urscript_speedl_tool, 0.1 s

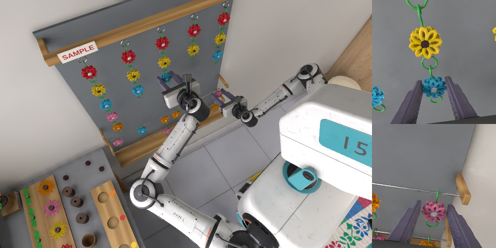R 169 1059 753, -46 37 81, 87 0 49, 52. L -80 754 615, -45 38 81, 87 0 49, 45. Base. Camera 1190, 0 88 47, 100 0 0

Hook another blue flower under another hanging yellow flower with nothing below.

speedl(in_tool([0.000, 0.000, 0.000, 0.00, 0.00, 0.00]), a=5) # right
rq_move(169) # right
speedl(in_tool([0.000, 0.000, 0.000, 0.00, 0.00, 0.00]), a=5) # left
rq_move(151) # left
set_base([0.000, 0.000, 0.00])
